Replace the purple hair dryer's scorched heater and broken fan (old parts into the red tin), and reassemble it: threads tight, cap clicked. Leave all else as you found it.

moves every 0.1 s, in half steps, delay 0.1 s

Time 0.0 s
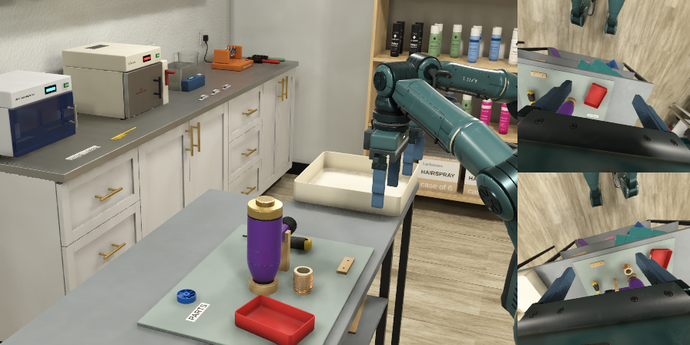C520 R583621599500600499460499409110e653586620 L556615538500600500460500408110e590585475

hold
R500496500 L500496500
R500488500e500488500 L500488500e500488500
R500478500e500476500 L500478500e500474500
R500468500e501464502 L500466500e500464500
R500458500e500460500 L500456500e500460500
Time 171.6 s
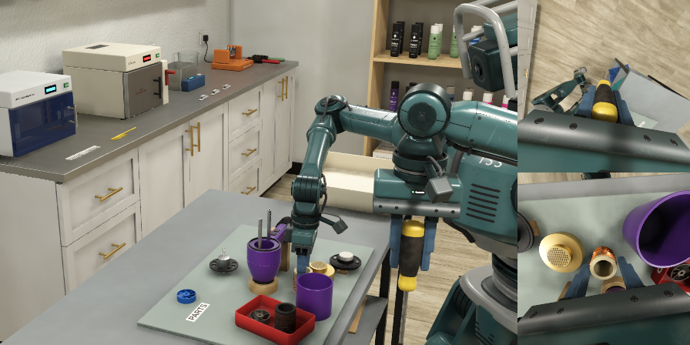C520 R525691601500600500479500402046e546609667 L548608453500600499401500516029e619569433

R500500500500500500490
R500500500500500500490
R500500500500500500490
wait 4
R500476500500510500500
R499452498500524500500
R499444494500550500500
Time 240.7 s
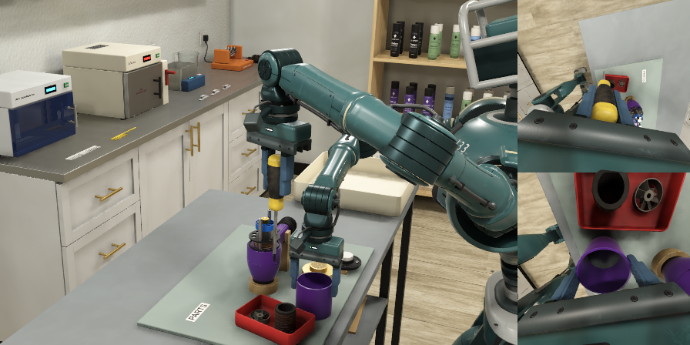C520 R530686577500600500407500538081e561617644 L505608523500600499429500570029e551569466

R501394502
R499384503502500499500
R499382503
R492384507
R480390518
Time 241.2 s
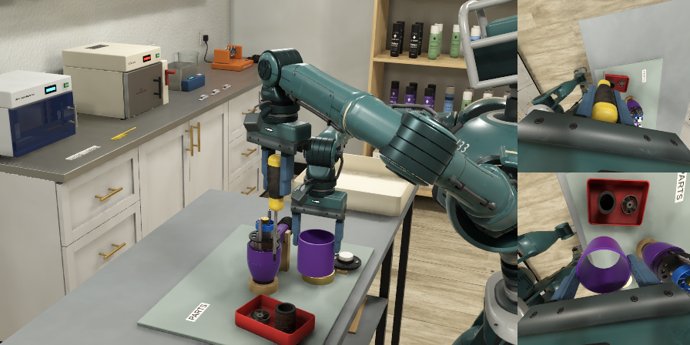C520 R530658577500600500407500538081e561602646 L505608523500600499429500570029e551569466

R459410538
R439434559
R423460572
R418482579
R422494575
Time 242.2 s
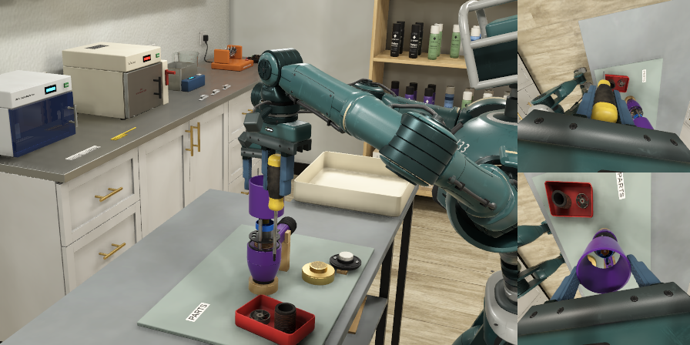C520 R502640604501600500407500538081e562595647 L505608523500600499429500570029e551569466

R500548500
R500530500
R502516499
R502508499
R500504500
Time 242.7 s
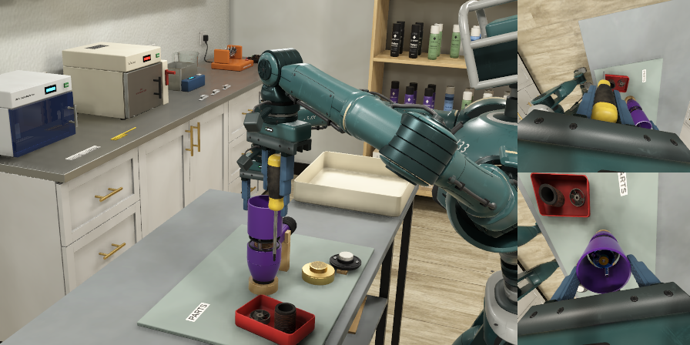C520 R502652604500600500407500538081e562601649 L505608523500600499429500570029e551569466

hold
hold
hold
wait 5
R499506498
R499514498
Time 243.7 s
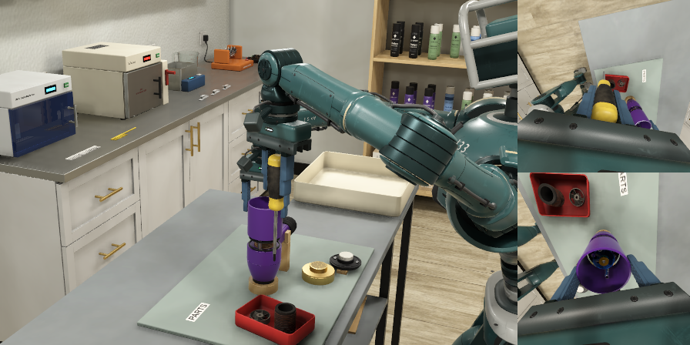C520 R502653604500600500407500538081e562601649 L505608523500600499429500570029e551569466

hold
hold
hold
R500516500
R500530500
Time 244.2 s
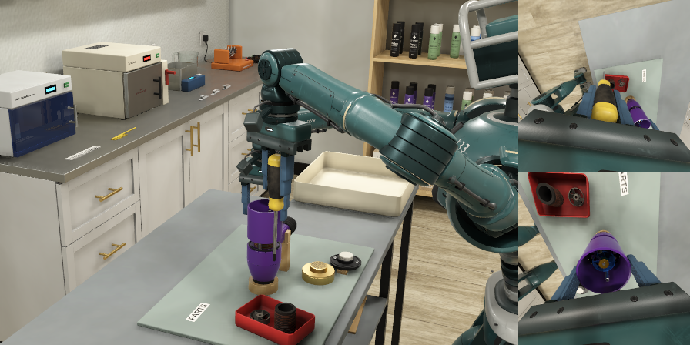C520 R502655603500600500407500538081e562602648 L505608523500600499429500570029e551569466

R500528500
R500516500
hold
R500502500
hold
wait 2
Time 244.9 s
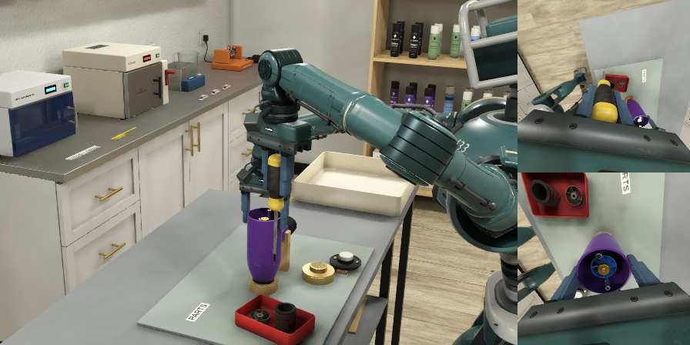C520 R502660603500600500407500538081e562605649 L505608523500600499429500570029e551569466

hold
hold
R500502500500500500515
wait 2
R500498500
R500482500
R500454500
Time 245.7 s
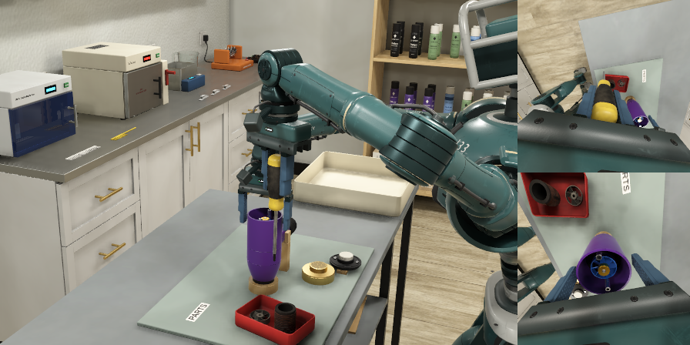C520 R502660603500600500407500538096e562605649 L505608523500600499429500570029e551569466

R500442500
R500450500
R500466500
R500480500
R500492500
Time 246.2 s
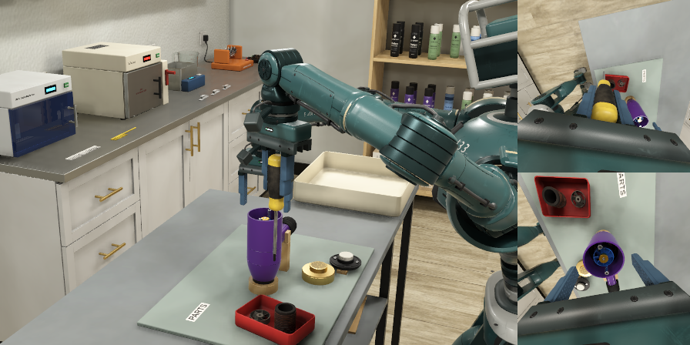C520 R502648603500600500407500538096e562599648 L505608523500600499429500570029e551569466

hold
R500498500
hold
hold
hold
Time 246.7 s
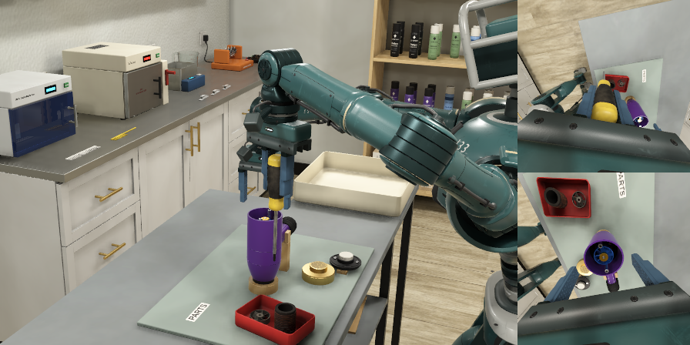C520 R502647603500600500407500538096e562598648 L505608523500600499429500570029e551569466

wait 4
R505488504500504500500
R514482508500512500494
R533496518500528500500
R555522529500544500494
R575544541500562500494
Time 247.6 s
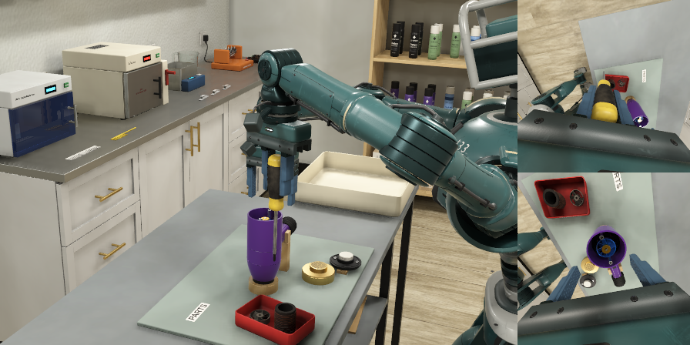C520 R505645605500600500412500547090e564597652 L505608523500600499429500570029e551569466

R588554548500574500494e554516589
R594558551500580500494
R596560550499582498494
R596562550499582498494
R595560553500582500494
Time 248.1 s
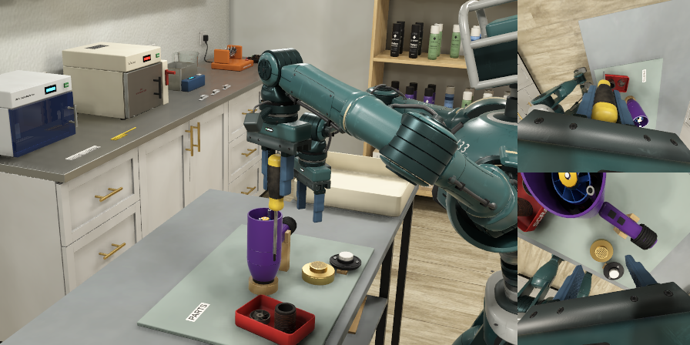C520 R531661619500600500469500595072e578603675 L505608523500600499429500570029e551569466

R594562551500580500494
R587568546499574498494
R567576534499556498494
R545580523500538500494
R523562513500520500494
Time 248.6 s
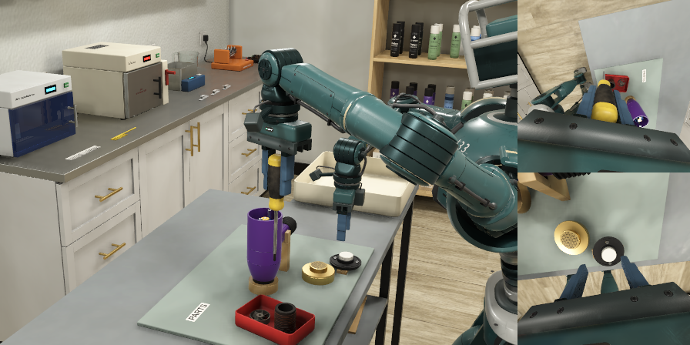C520 R554680631500600500532500595057e597612690 L505608523500600499429500570029e551569466

R506538503500508500495e503510501
R500520500
R498510501
hold
hold
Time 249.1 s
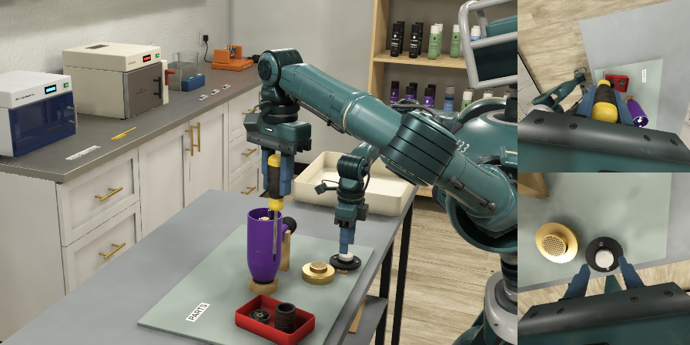C520 R555688632500600500538500592052e600615690 L505608523500600499429500570029e551569466

hold
R500516500500498500500
R499534503
R499538503
R499532503500498500500
